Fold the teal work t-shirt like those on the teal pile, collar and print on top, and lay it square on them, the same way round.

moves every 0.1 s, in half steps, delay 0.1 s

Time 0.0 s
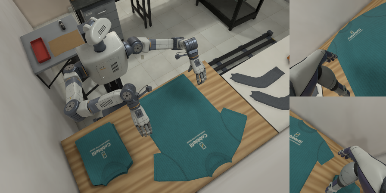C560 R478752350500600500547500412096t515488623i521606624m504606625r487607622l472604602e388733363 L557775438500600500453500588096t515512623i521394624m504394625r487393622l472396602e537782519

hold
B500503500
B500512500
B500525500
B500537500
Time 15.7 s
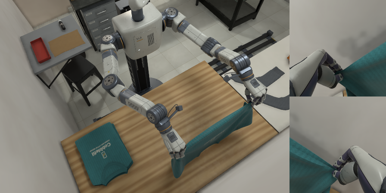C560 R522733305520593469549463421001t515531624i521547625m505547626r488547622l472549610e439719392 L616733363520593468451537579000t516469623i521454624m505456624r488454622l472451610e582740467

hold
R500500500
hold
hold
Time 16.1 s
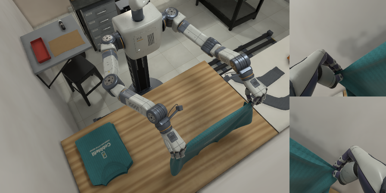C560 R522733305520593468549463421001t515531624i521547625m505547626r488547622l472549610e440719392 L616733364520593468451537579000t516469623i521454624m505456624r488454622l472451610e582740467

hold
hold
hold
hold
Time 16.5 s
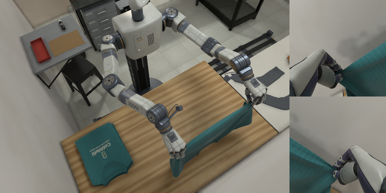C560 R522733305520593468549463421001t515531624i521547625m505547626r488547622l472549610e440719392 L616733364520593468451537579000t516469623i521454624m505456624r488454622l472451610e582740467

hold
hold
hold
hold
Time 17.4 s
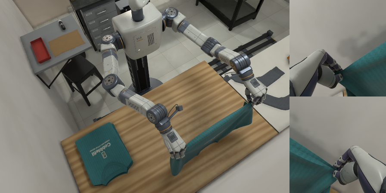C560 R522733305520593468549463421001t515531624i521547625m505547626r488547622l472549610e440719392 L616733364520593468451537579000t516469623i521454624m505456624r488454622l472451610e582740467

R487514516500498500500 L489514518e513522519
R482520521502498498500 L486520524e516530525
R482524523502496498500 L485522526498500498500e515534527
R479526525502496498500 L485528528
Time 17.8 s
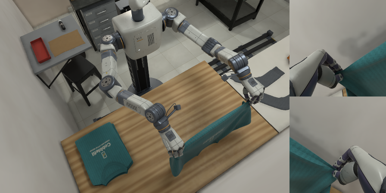C560 R520735308521593469550463422001t515531624i521547625m505547626r488547622l472549610e434721391 L614735366520593468451537579000t516469623i521454624m505456624r488454622l472451610e584744470

R479530527502496498500 L484530530
R476534530502496498500 L482532531
R476534530503496496500 L480534533
R474536532503494496500 L477536537
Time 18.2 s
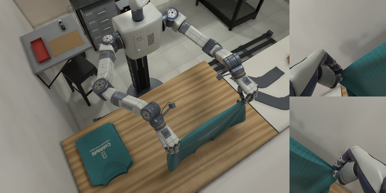C560 R516741313523593470551463423001t515531624i521547625m505547626r488547622l472549610e424726390 L611741373521592467452539579000t516469623i521454624m505456624r488454622l472451610e587753476

R474538534502494498500t505539481 L479540539
R473540536502494498500 L479542539
R473544538505494497500 L477544539500500500500
R471548539505494497500 L473546540
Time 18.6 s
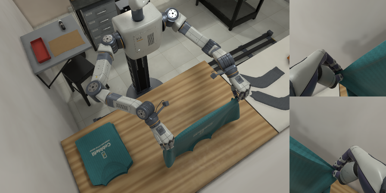C560 R511749321526593472553463424001t515531624i521547625m505547626r488547622l472549610e413731390 L607749380521592467452539579000t516469623i521454624m505456624r488454622l472451610e589761484

R470548541505494497500 L472546542
R470548543502494498500 L472550544500500500500
R470550543504494499500 L471550546
R470552543505494497500 L470552545e502534555
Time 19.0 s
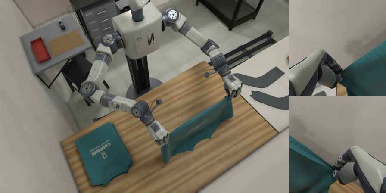C560 R505759329529593476556463425001t515531624i521547625m505547626r488547622l472549610e402736393 L601759389521592467451539578000t516469623i521454624m505456624r488454622l472451610e589770493

R470554545505494497500 L471554546500500500500
R468556545505494497500 L470556545
R468556545505492497500 L469556547
R468556545503492496500 L469556547500500500500
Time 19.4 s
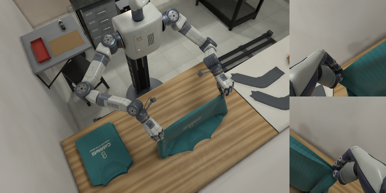C560 R499770339532593479558464427001t515531624i521547625m505547626r488547622l472549610e392741397 L595770399521592466451540578000t516469623i521454624m505456624r488454622l472451610e589777505

R468556545502494498500 L469556547
R470556545504494499500 L471556546
R470556545505494497500 L471556546500500500500
R470556543505494497500 L471556546
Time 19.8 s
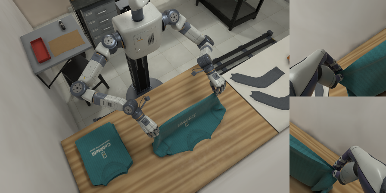C560 R493782349534592483561464429001t515531624i521547625m505547626r488547622l472549610e383745402 L589782409521592466451540578000t516469623i521454624m505456624r488454622l472451610e587784517

R470556543504494499500 L470556545500500500500
R470552541504494499500 L470552541
R470552541503494496500 L472552542500500500500e488510555
R473552540503494496500 L474552542
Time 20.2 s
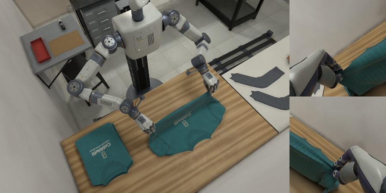C560 R487793358537592487563465431001t516531624i521547625m505547626r488547622l472549610e376748407 L583793418522591466451541577000t516469623i521454624m505456624r488454622l472451610e584788529

R473550540504494499500 L475552540
R475546538504494499500 L475548538498500498500
R475548536504494499500 L475546538
R478544535502494498500 L477544537
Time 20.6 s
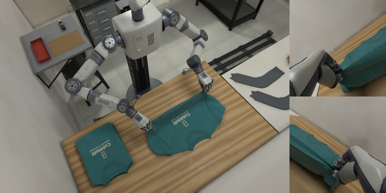C560 R482804367539592490565465432001t516531624i521547625m505547626r488547622l472549610e370750412 L578804426522591465452541577000t516469623i521453624m505456624r488454622l472451610e581790540

R478542533502494498500e480516523 L478542533
R478540531502496498500e481522525 L480540531
R479538529502496498500e483524525 L481538529
R481534525502496498500e486522524 L483536527
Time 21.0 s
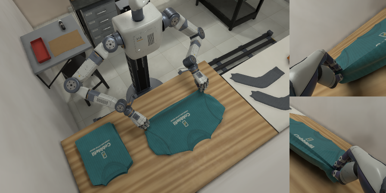C560 R478813374540591493567465434001t516531624i521547625m505547626r488547622l472549610e366753417 L574813434522591464452542577000t516469623i521453624m505456624r488454622l472451610e577792548

R484532523502496498500e488520522 L483532525
R486530522502498498500e488518522 L486530524
R486526520502498498500e490516521 L488526520
R490516512e494510513 L492516513
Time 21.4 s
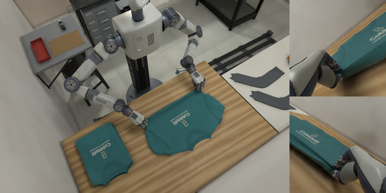C560 R474819379542591495568466435001t516531624i521547625m505547626r488547622l472549610e364758422 L570819439523591465452542577000t516469623i521453624m505456624r488454622l472451610e574792555

hold
L500502500
hold
R500500500
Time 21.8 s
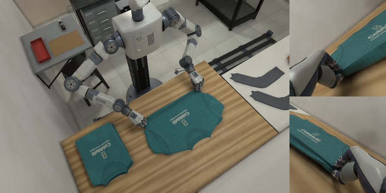C560 R473821381542591496568465436001t516531624i521547625m505547626r488547622l472549610e363759424 L569821441522591465452542577000t516469623i521453624m505456624r488454622l472451610e573792556

hold
Rt504534484i497483491m500492495r499503500l499503501 Lt504467485i498517491m500504496r499496501l499497501
Rt501513496i500504500m499511500r499515502l497516503 Lt501488496i500493501m499485501r498482502l497486503
Rt500486501i500529502m500535503r499532502l499533501 Lt499515502i501470503m499462504r499464502l499470502
Rt499475501i501536501m500533501r500532501l502531500 Lt499526502i500464501m499462502r500468500l501468499
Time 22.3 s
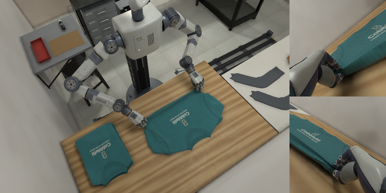C560 R473821381542591496568466436003t516534623i522552626m502552625r487555623l470557612e363759424 L569821440522591465452542577001t516465622i521449625m503449624r486444623l470443612e573792556

Rt499468501i498530499m502525499r501521498l503524497 Lt499532502i499470499m501472500r501481498l502477498
Rt499483500i499518498m501513497r501509498l502512497 Lt500517500i499483498m501488498r502491497l502489498
Rt500495500i499506499r501507498 Lr501494498l501494498
Rm500504500 Lt500499500i501498500
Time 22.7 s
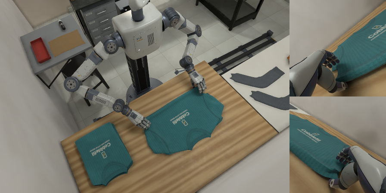C560 R473821381542591496568466436065t515506624i521586625m504585625r487582622l473585610e363759424 L569821440523591465452542577065t515494625i520414625m504414626r487417622l471414610e573792556

Rl500505499 Lt500499500l501497499
Ll500497499
hold
Rl500501500 Ll500498499
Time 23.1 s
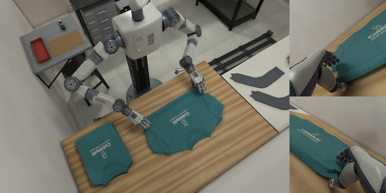C560 R473821381542591496568466436065t515507625i521587625m504587626r488587621l473589609e363759424 L569821440523591465452542577065t515493624i521414625m504413626r487413621l473413610e573792556

Ll499497499
Ll499497499
Ll499497499
hold
R496494501 L497494504
R492480501e491488504 L495480507
R486466501502500502500e484480507 L492468513
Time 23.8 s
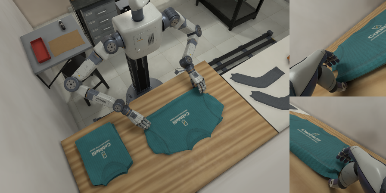C560 R473821381542591496568466436065t515507625i521587625m504587626r488587621l473588609e363758424 L569821441522591465452542577065t515493624i521414626m504413626r487413621l473414610e573792556

R481458503501502504500 L489458516502502502500
R480452500501504506500 L491452517506504503500
R482446499503504509500 L491444515508504503500e534474492
R489442494506506511500 L495442507509504506500
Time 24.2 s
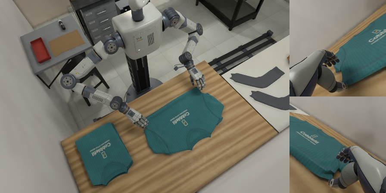C560 R469813381540592496568468434065t515507625i521587625m504587626r488587621l473588609e359753425 L567813444521592466452540578065t515493624i521414626m504413626r487413621l473414610e576789557

R502438490507510516500 L501438496513506508500
R515440486507512519500 L509440485517508509500
R523440484508512522500 L514438476519510509500
R528444481508512522500 L517444471520510512500
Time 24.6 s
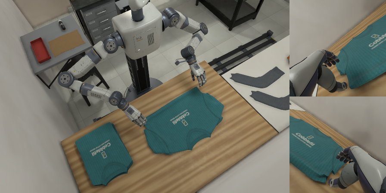C560 R469801379530596498567478429065t515507625i521587625m504587626r488587621l473588609e360748422 L567801444515595473454531583065t515493624i521414626m504413626r487413621l473414610e584785550

R533448477510512524500 L518448469520510512500
R533454475508512524500 L518454469518510511500
R531462477506512521500 L518462469517508509500
R524472482505510515500 L514472476513506506500
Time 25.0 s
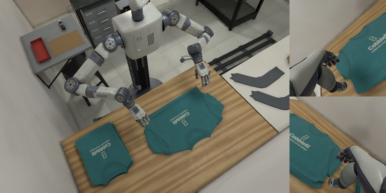C560 R474790375514599503562494422065t515507625i521587625m504587626r488587621l473588609e371753412 L570790438507599486459515590065t515493624i521414626m504413626r487413621l473414610e590781535

R512486492 L506486489
hold
R498500502
hold
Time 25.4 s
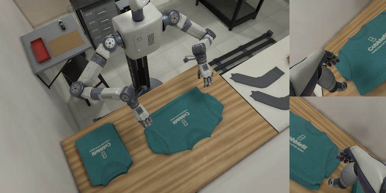C560 R477786373508600506559500419065t515507625i521587625m504587626r488587621l473588609e378754407 L572786435504600492461509592065t515493624i521414626m504413626r487413621l473414610e592779528

hold
hold
hold
R500500500
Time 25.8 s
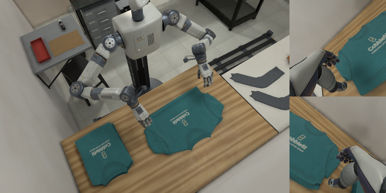C560 R477786373508600505559500419065t515507625i521587625m504587626r488587621l473588609e378754407 L572786435504600492461509592065t515493624i521414626m504413626r487413621l473414610e592779528

hold
hold
R515504509500508502500t500497500i500503500m500503500r500503500l499504499 L508502487500506500500t500503500i500497500m500497500r500497500l499494498
R531506518500514502500 L517504475502512500500
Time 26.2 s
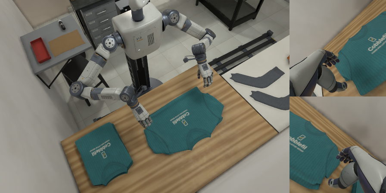C560 R477786373508600505559500419065t515507625i521587625m504587626r488587621l473588609e378754407 L572786435504600492461509592065t515493624i521414626m504413626r487413621l473414610e592779528

R546506527500520502500l500503499 L523508463502516500500
R552508528500522502500 L526510458502516498500
R559508533499526504500 L529508454500520498500
R564510538499528504500 L531508451500522498500
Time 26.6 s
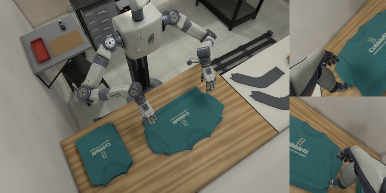C560 R487788378507600504546501411070t515504625i521589625m504590626r488590621l473592608e388759403 L576788427504600493472507596070t515496624i521411626m504410626r487410621l473411609e593778525

R570510541497530504500e606538485 L536510448500524498500
R573512544497532504500e613520484 L539512442500524498500
R577512546499534504500e617494480 L540512438502526498500
R577512544499536504500e616468478 L540512438502526498500
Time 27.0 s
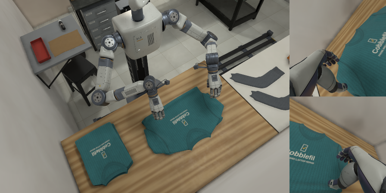C560 R501790386505600502525501403071t515504625i521590625m504590626r488590621l473592608e410765399 L583790416504600494489506599070t515496624i521411626m504410626r487410621l473411609e593777518

R579512545499536504500e621456483 L540512438501528496500
R577512544499536504500e623454494 L541514440501528496500
R575510544500534502500e617456505 L541512440500526498500
R573510544500534502500e613456514 L537510440500526498500
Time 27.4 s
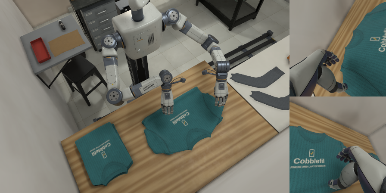C560 R518793395503600501500501400071t515504625i521590625m504590626r488590621l473592608e434757395 L591793403505600495509504599070t515496624i521411626m504410626r487410621l473411609e593774507

R570510541500532502500e610460524 L535510443501524496500
R566510540499530504500e602464531 L534510449501522496500
R561508535500526502500e590460532 L530508455500520498500
R555508532498524502500e579460535 L528506458500520498500
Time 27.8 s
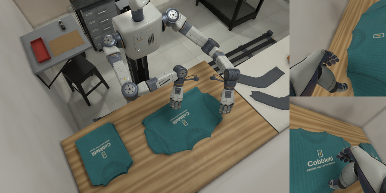C560 R532795403501600500477500403071t515504625i521590625m504590626r488590621l473592608e457749399 L598795391505600495526503597070t515496624i521411626m504410626r487410621l473411609e590770495

R548506529500522502500e567466534 L523506461502516498500
R539506523500518502500e553476532 L518506469502514498500
R522502512500510500500e531488520 L511504482500508498500
Re509492506
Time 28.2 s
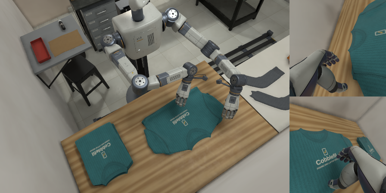C560 R541797408499600499463499407071t515504625i521590625m504590626r488590621l473592608e472742405 L603796384505600496537502593070t515496624i521411626m504410626r487410621l473411609e587764484

hold
hold
hold
B500502498
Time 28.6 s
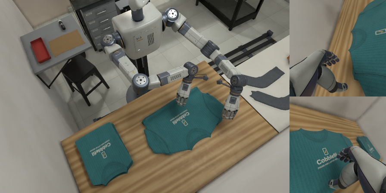C560 R542796408500600499463499407071t515504625i521590625m504590626r488590621l473592608e473741406 L603796384506600496537502593070t515496624i521411626m504410626r487410621l473411609e587763483

B500509492
B500518483
B499529473
B499538465
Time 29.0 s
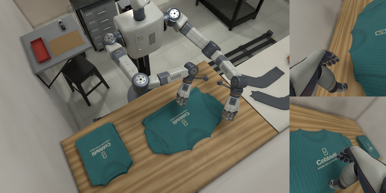C560 R542796408500600499460499409071t515504625i521590625m504590626r488590621l473592608e474741408 L602796381506600496540502592070t515496624i521411626m504410626r487410621l473411609e589763481

B498546458
B496553451
B494558445
B490561442
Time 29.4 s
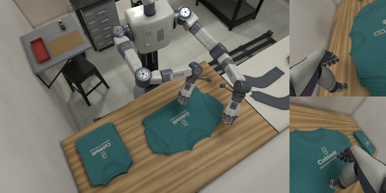C560 R545796409500600499448499415071t515504625i521590625m504590626r488590621l473592608e477741417 L601796374505600495552502585070t515496624i521411626m504410626r487410621l473411609e601763476

B487563438
B485563437
B482561437
B480559438
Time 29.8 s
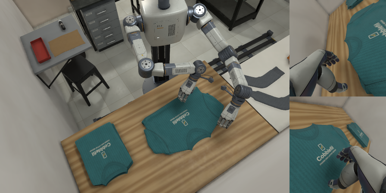C560 R546796414500600499433499426071t515504625i521590625m504590626r488590621l473592608e481741434 L596796370504600494567502574070t515496624i521411626m504410626r487410621l473411609e614763469

R500500500 B479554441
B478547445
B478541450
B480535456
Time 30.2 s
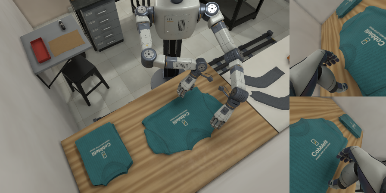C560 R545796422499600499421499439071t515504625i521590625m504590626r488590621l473592608e485741453 L586796370503600494579502561070t515496624i521411626m504410626r487410621l473411609e621763463

B483528463
B486521471
B490514480
B495508489
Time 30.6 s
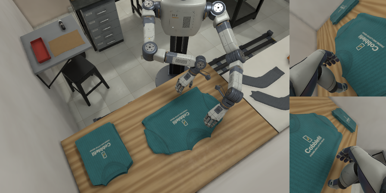C560 R543796428499600499415499448071t515504625i521590625m504590626r488590621l473592608e487741466 L578796372502600493585502553070t515496624i521411626m504410626r487410621l473411609e624763461

hold
hold
hold
hold
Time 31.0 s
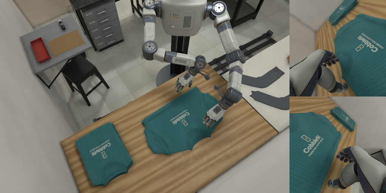C560 R543797428499600499414499449071t515504625i521590625m504590626r488590621l473592608e487741468 L577796372502600493586502552070t515496624i521411626m504410626r487410621l473411609e624763460

hold
hold
hold
hold
R500512500 L500512500
